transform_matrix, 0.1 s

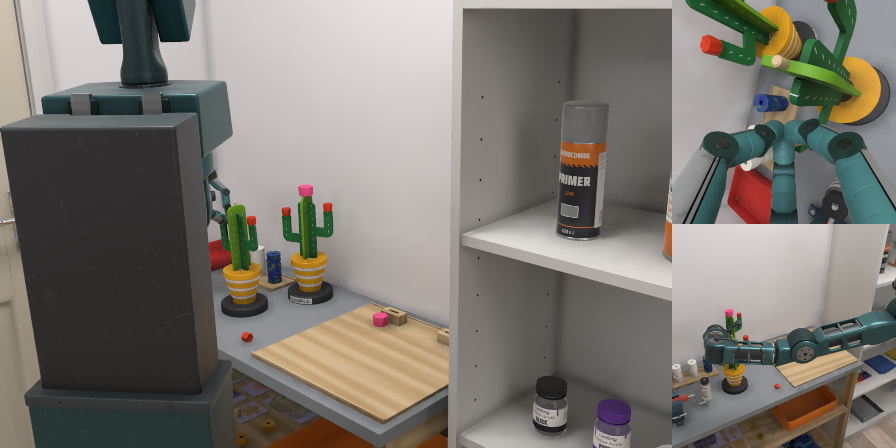R 708 109 215, 32 -56 -76, -42 64 -65, 0, tips 0 -8 154, 7 4 153, -7 4 154. Base. Camera -955 -390 724, 94 14 -30, 13 -99 -3
matrix: -0.849 -0.420 0.319 0.708 -0.527 0.637 -0.563 0.109 0.033 -0.646 -0.762 0.215; gripper: 0.000; thumb: 0.000 -0.008 0.154; index: 0.007 0.004 0.153; middle: -0.007 0.004 0.154
base: 0.000 0.000 0.000

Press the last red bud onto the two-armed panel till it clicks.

matrix: -0.849 -0.421 0.319 0.707 -0.527 0.637 -0.563 0.109 0.034 -0.646 -0.762 0.215; thumb: 0.000 -0.002 0.151; index: 0.001 0.000 0.149; middle: 0.000 0.000 0.150
